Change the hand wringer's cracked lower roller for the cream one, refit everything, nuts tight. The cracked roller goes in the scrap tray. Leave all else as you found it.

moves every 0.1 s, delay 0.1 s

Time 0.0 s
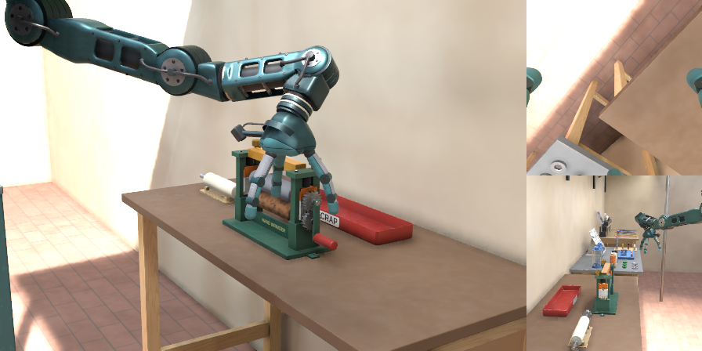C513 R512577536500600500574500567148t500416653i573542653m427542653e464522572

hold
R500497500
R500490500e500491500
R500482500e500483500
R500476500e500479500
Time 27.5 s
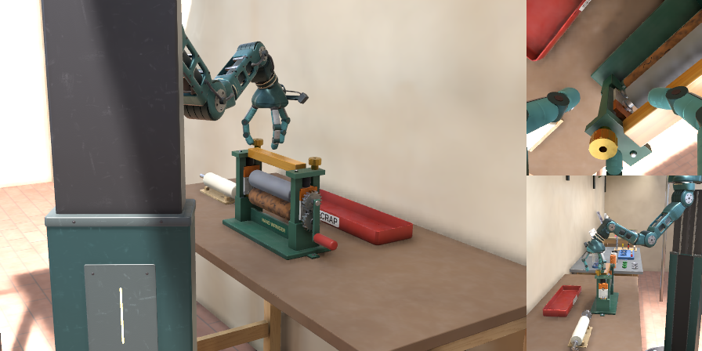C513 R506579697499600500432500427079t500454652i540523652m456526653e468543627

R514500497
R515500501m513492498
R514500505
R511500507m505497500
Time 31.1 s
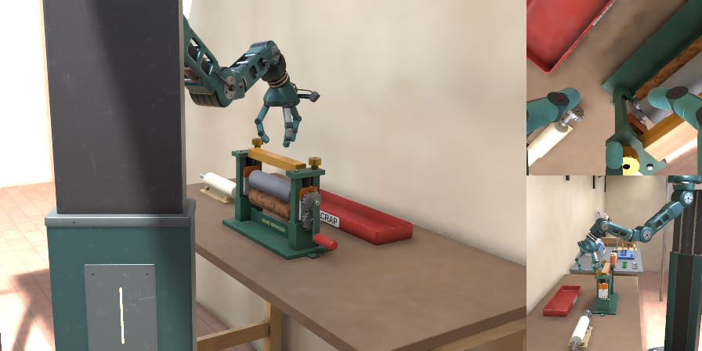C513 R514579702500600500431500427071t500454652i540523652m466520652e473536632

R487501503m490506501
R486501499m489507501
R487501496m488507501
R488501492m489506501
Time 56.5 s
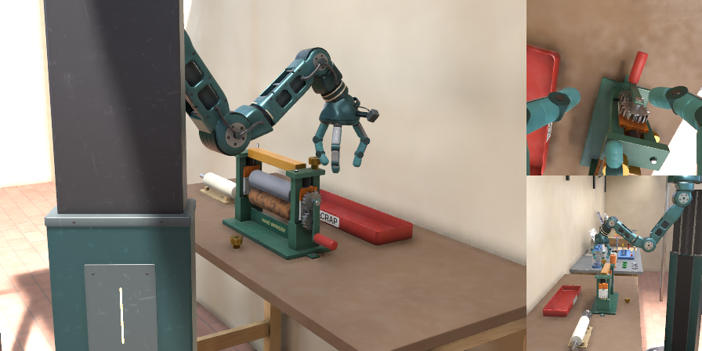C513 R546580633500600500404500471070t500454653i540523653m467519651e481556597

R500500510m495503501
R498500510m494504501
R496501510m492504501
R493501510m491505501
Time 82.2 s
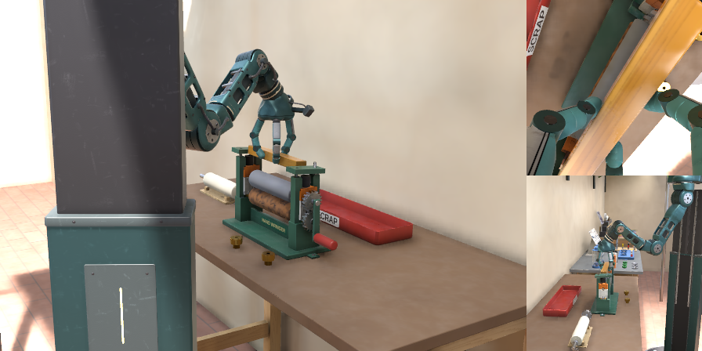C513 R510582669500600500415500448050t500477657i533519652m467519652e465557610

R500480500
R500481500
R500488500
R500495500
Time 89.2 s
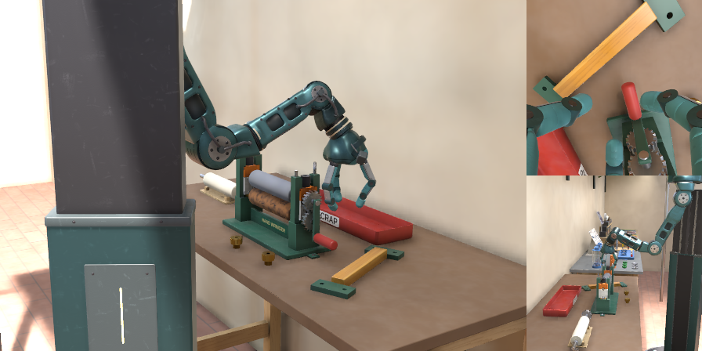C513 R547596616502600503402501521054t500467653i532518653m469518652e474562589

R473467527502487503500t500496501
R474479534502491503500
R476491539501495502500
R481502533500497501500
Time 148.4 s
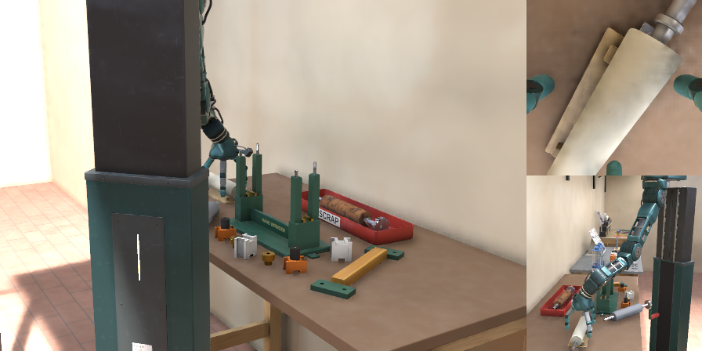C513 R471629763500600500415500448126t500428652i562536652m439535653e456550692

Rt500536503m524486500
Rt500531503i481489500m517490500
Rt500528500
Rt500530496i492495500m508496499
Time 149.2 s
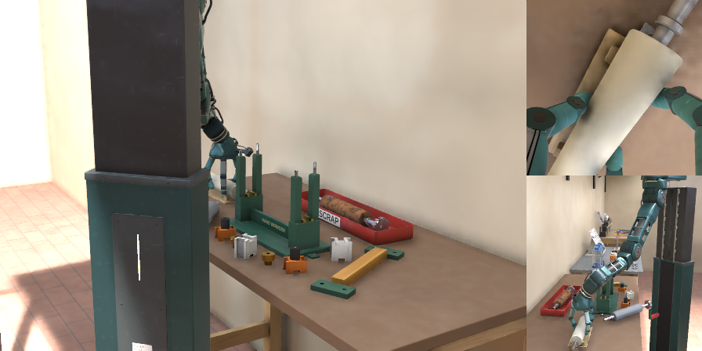C513 R472629764500600500415500448066t500466658i539523653m461523653e456550692

Ri475485492m524486492
hold
R500499499
R500489499
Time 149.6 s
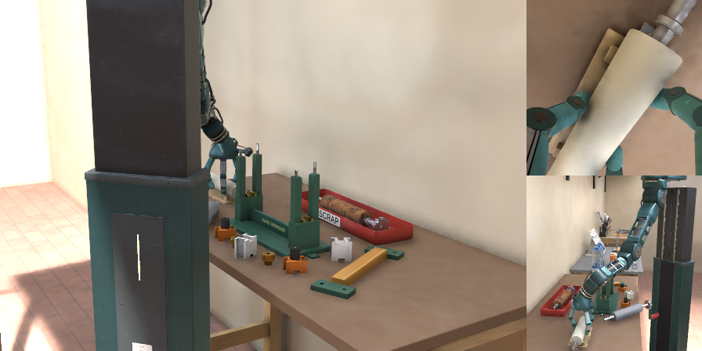C513 R472629763500600500415500448065t500466659i538522653m462522653e456550692

R501477499
R506465497
R513458490501501500500
R521458483501502500500
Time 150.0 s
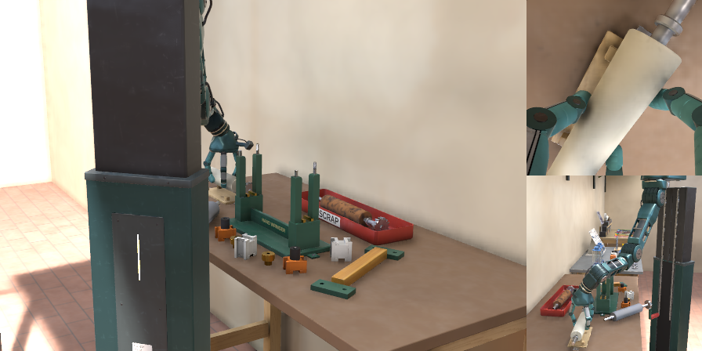C513 R472622763500600499415500448064t500465659i538522653m463522652e456553688

R527460479501503500500
R530462476500505500500
R530463476500506499500
R530463476500505499500
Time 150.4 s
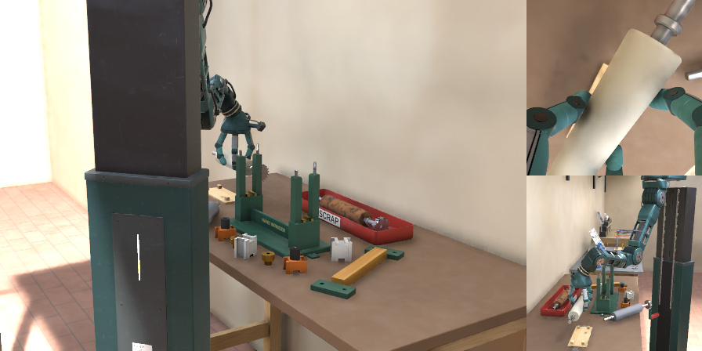C513 R483606754500600499412500452064t500465659i538522653m463522652e460558681

R529463475501503500500
R530463475
R530464474500501500500
R531463474
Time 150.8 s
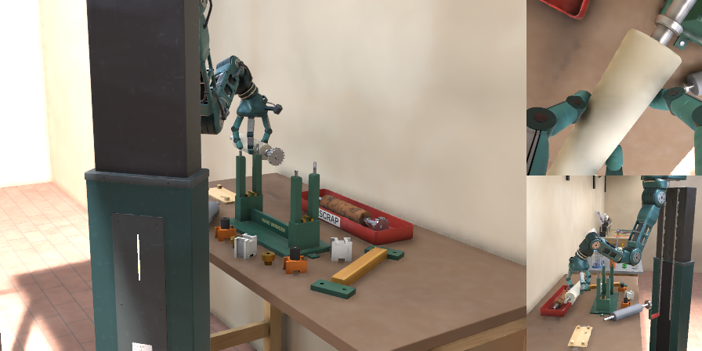C513 R496591743500600500410500457064t500465659i538522653m463522652e465560676

R530463475500501500500
R530464475501502500500
R529467476
R525473479500501499500
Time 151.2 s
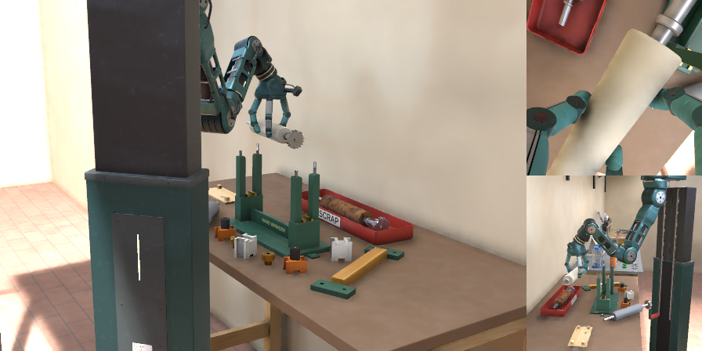C513 R509576732499600500409499459064t500465659i538522653m463522652e472559676

R518481484500501499500
R509490491
hold
hold
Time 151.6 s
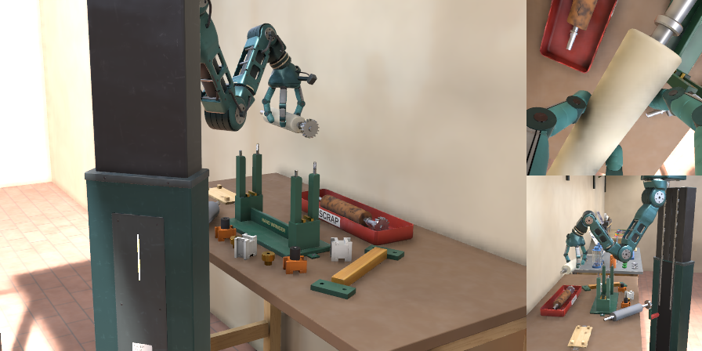C513 R517569725500600500408500460064t500465659i538522653m463522652e478557676

R499497500
hold
B494500503
B482500508
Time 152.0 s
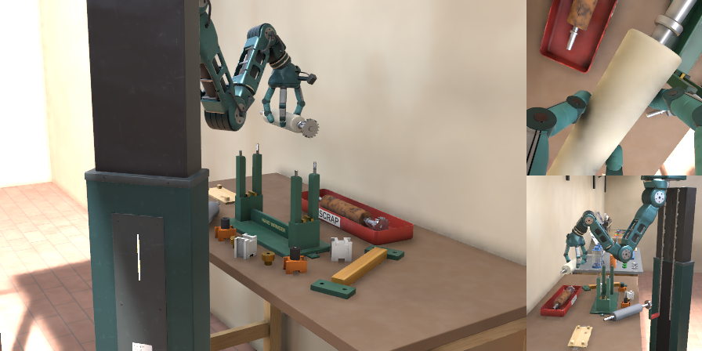C513 R517569725500600500408500460064t500465659i538522653m463522652e478557676

B469500515
B458499522
R497494494 B449498527
B442498528
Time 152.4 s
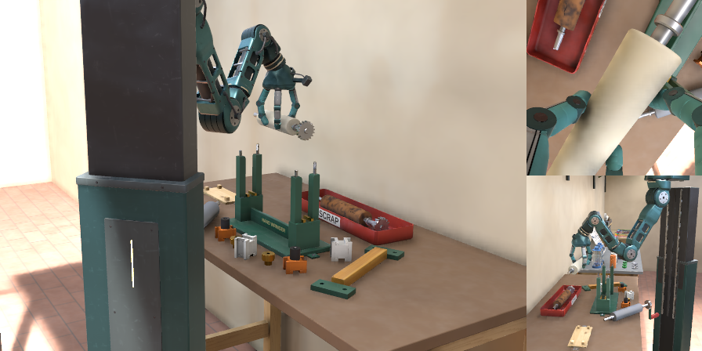C513 R511569716500600499410500457064t500465659i538522653m463522652e473557666

B437498528
B436498529
B437498529
B441498526
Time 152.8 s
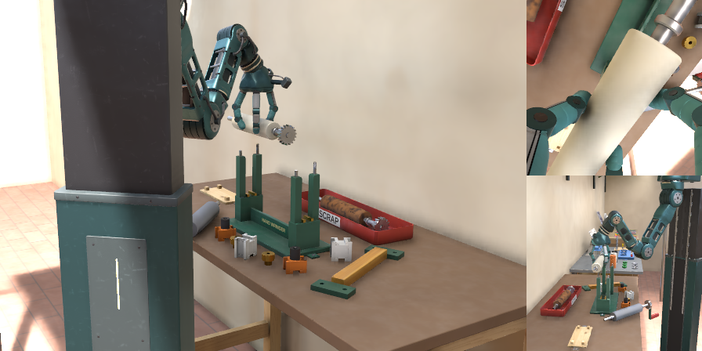C513 R496569695500600499414500449064t500465659i538522653m463522652e462557642

B448498523
B457499518
B467499513
B479499508
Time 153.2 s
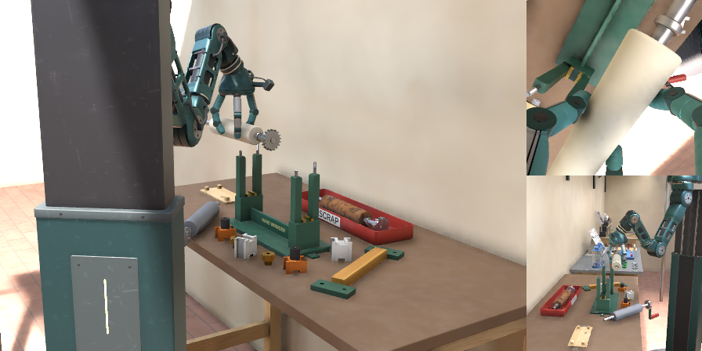C513 R484569674500600500418500443064t500465659i538522653m463522652e455557620

hold
hold
hold
R500498501
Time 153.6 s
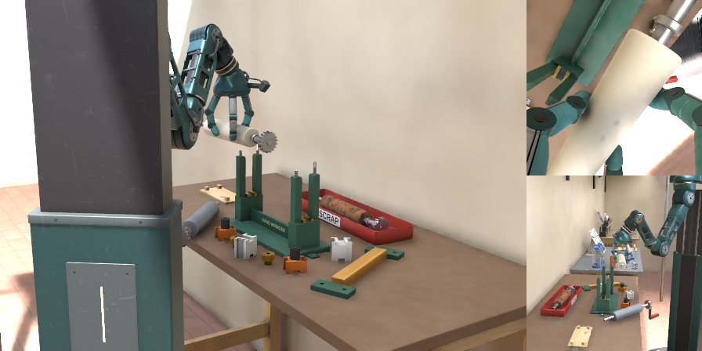C513 R482569670500600500419500442064t500465659i538522653m463522652e453557615

hold
hold
hold
hold
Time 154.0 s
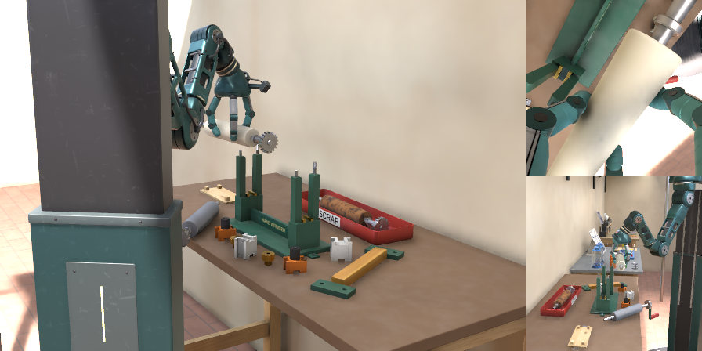C513 R482569670500600500418500442064t500465659i538522653m463522652e453557615

hold
R514499497500501500500
R530500493500502501500
R544504490501503501500
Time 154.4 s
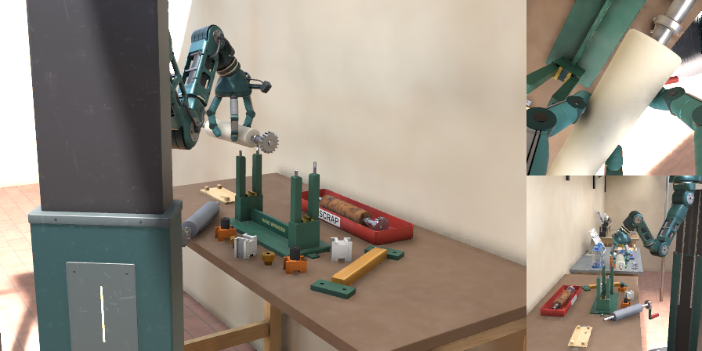C513 R484569670500600499418500443064t500465659i538522653m463522652e454557615

R551508489501504500500
R548514489501504499500
R540518492501503499500
R523523495
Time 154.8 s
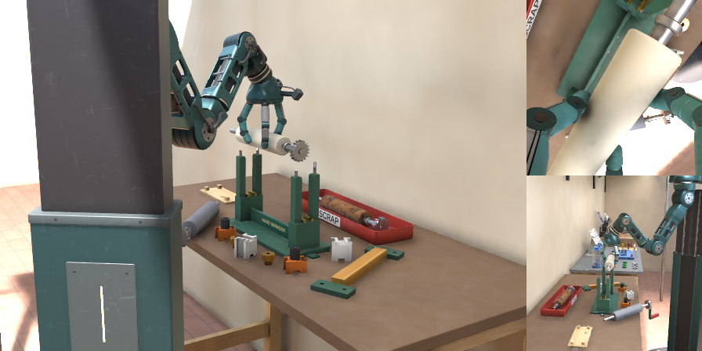C513 R505574666500600500415499447064t500465659i538522653m463522652e463557612

R507528498
R499537499
R498544499
R499547499
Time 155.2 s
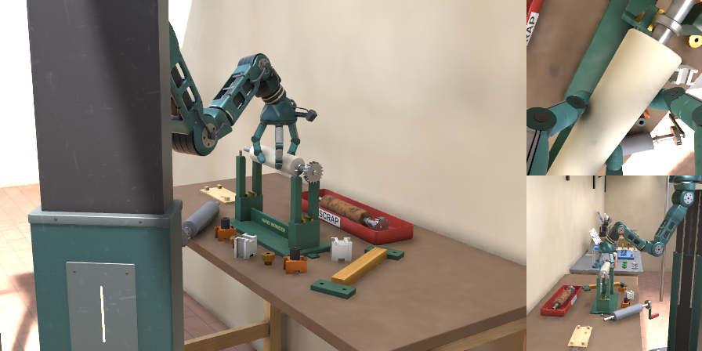C513 R511588665500600500415500448064t500465659i538522653m463522652e463559607

R499546499
R499537499
R499526500
R499512500
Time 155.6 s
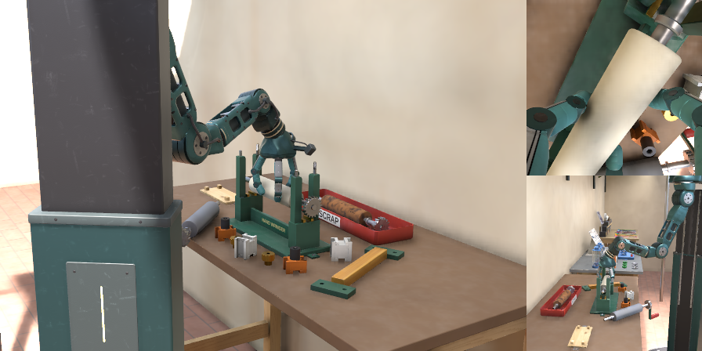C513 R511608665500600499415499448064t500465659i538522653m463522652e460563602

hold
hold
hold
hold
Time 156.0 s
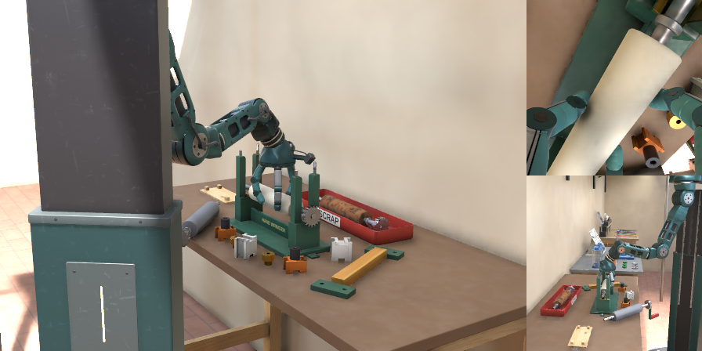C513 R511612665500600500415500448064t500465659i538522653m463522652e459563601

hold
R500496500
hold
R500496499
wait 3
R499501500
R499505500
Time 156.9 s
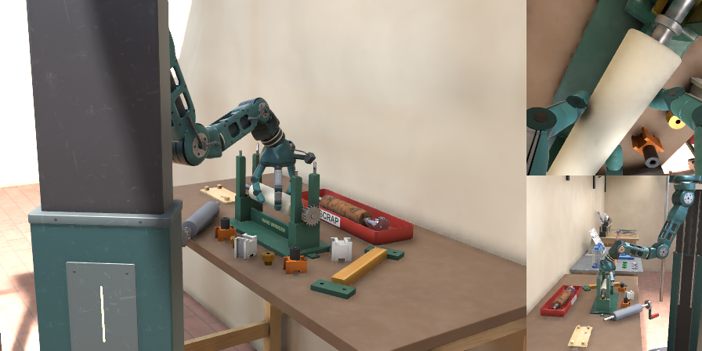C513 R511612665500600500415500448064t500465659i538522653m463522652e459563601

R499506499
R499505499
hold
hold
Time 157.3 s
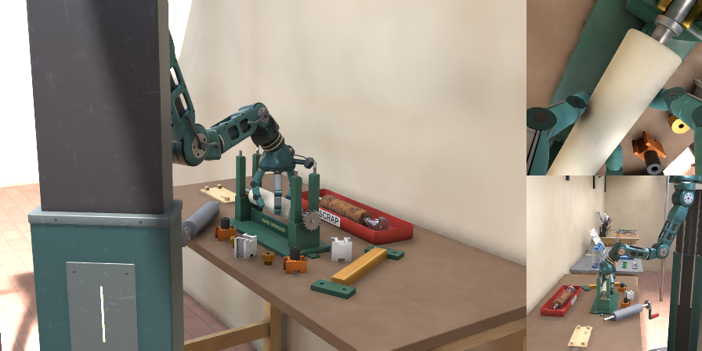C513 R511615665500600500415500448064t500465659i537522653m463522652e459563601

hold
Rt500519494i510506500m490506500
Rt500479498i527515499m473515499
Rt500472495i530517497m470517497
Rt500471496i530517494m470517494
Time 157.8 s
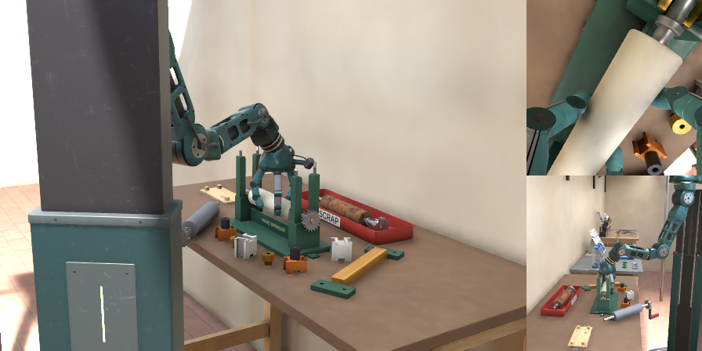C513 R511615665500600500415500448075t500465658i545526653m456526653e459563601

R499503499499500500500t500477494i512507497m489506498
Rt500500497i498499501m502499501
Rt500510499i491495503m509495503
Rt500514500i491495503m508495503
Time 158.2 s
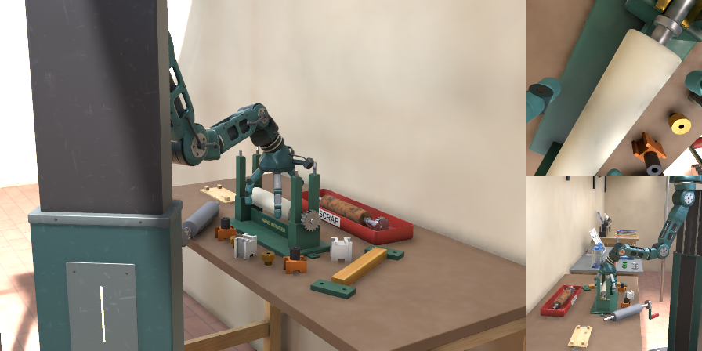C513 R511616665500600500415500448133t500434653i569540650m431540650e459563601

Rt500509500
Rt500505500
hold
hold
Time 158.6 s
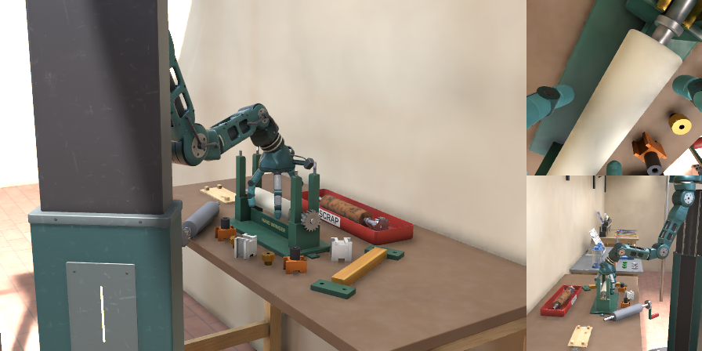C513 R511616665500600500415500448111t500448653i561535653m439535653e459563601

hold
hold
R500501500
hold
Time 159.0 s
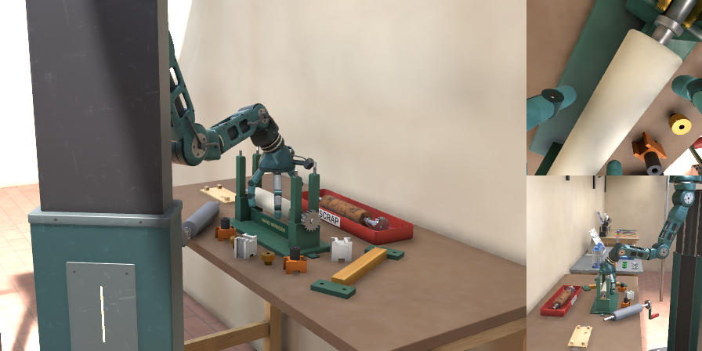C513 R511616665500600500415500448110t500449653i561535653m440535653e459563601

hold
hold
R500487500t500494500i496497500m504498500
R501474501t500500499i491495500m509495500
R502472502500501500500t500501500i490494500m510494500
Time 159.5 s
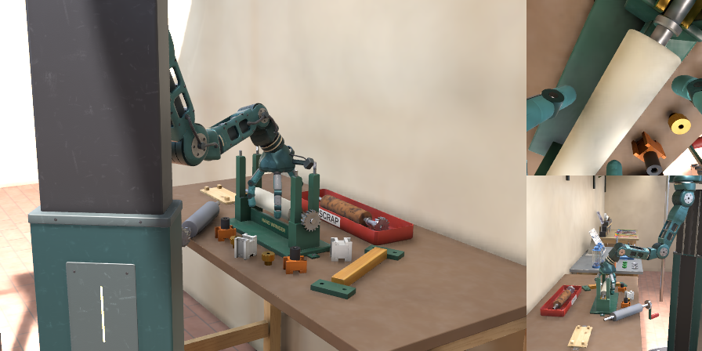C513 R511614665500600499415500448110t500449653i560535653m440535653e459563601

R506476503i490494500m510494500
R520481510500501500500t500502500i490494500m510494500
R534487516500502501500i490494500m510494500
R545491518500503501500t500502500i490494500m510494500
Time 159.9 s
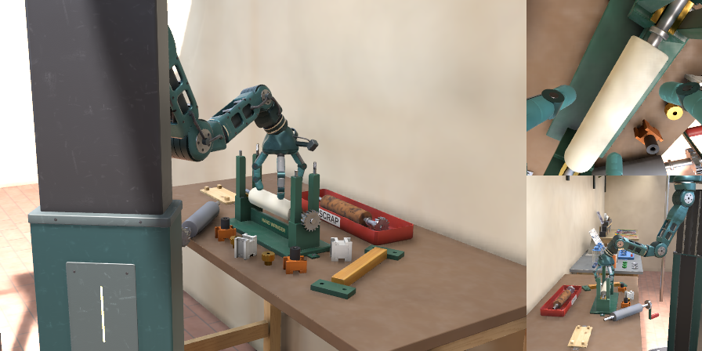C513 R515603667501600500414500449091t500450653i548528653m452528653e463560605

R550494515500505500500t500506500i490494500m510494500
R550497504500507500500t500511500i490494500m510494500
R547500491501510500500t500512500i489494500m511494500
R539503474502514500500t500511500i495497500m505497500
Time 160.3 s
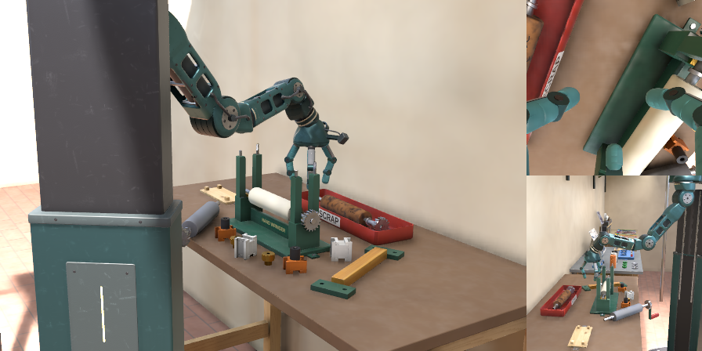C513 R535601672499600499411499455069t500455653i537521653m463521653e477549615

R530506461502518500500t500505500i495497500m505497500
R520510453502522500500t500503499i496498499m504498499
R513513449502524500500t500511497i485491495m516491495
R506515449502526500500t500505499i495497498m506497498
